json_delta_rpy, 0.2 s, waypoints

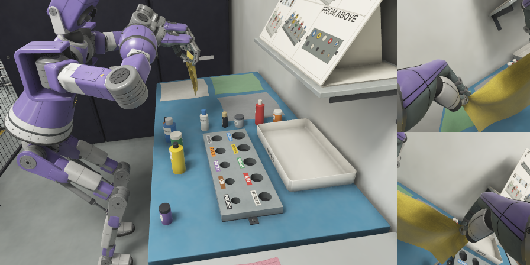R 530 -96 273, 35 1 -94, 94 0 35, 0, tips 14 47 121, 17 58 125, 3 54 124, -13 52 121. L 530 88 272, 35 0 -94, -94 0 -35, 0, tips 13 -42 122, 22 -51 126, 5 -53 124, -12 -47 122. Base. Camera 473 -1130 597, 5 85 -52, 99 -10 -8

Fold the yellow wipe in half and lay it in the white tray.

{"right": {"position": {"x": 0.9, "y": -0.7, "z": -0.5}, "rotation": {"roll": 0.1, "pitch": 0.0, "yaw": 0.0}, "thumb": {"thumb_x": 5.2, "thumb_y": 24.8, "thumb_z": -14.4}, "index": {"index_x": 2.8, "index_y": -20.2, "index_z": -9.1}, "middle": {"middle_x": 1.5, "middle_y": -7.4, "middle_z": -3.5}, "ring": {"ring_x": 0.0, "ring_y": -0.1, "ring_z": 0.0}}, "left": {"position": {"x": 0.7, "y": -0.8, "z": -0.7}, "thumb": {"thumb_x": 7.0, "thumb_y": -29.5, "thumb_z": -15.5}, "index": {"index_x": -3.9, "index_y": 25.6, "index_z": -13.2}, "middle": {"middle_x": -0.6, "middle_y": 7.9, "middle_z": -4.1}, "ring": {"ring_x": 0.0, "ring_y": 0.1, "ring_z": 0.0}}, "base": {"forward": 6.7, "left": -20.3, "turn_left": 0.0}}
